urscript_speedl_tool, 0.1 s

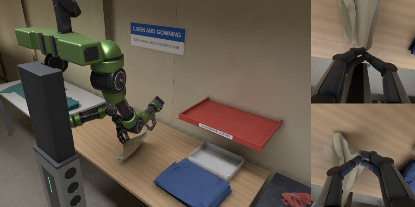R -27 909 1496, 9 99 10, 96 -6 -27, 0, tips 0 -11 144, 12 3 146, -12 1 146. L -202 908 1317, 8 99 10, 79 0 -61, 0, tips 0 7 143, 12 -3 146, -12 -3 145. Base. Camera 1107, 1 43 90, 100 -1 0

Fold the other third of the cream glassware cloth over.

speedl(in_tool([0.010, 0.051, -0.044, -0.13, 0.40, 0.24]), a=5) # right
rq_move(254) # right
set_thumb([0.000, 0.000, 0.000]) # right
set_index([0.000, 0.000, 0.000]) # right
set_middle([0.000, 0.000, 0.000]) # right
speedl(in_tool([0.045, -0.045, -0.049, -0.02, 0.33, 0.12]), a=5) # left
rq_move(255) # left
set_thumb([0.000, 0.000, 0.000]) # left
set_index([0.000, 0.000, 0.000]) # left
set_middle([0.000, 0.000, 0.000]) # left
set_base([0.000, 0.000, 0.00])
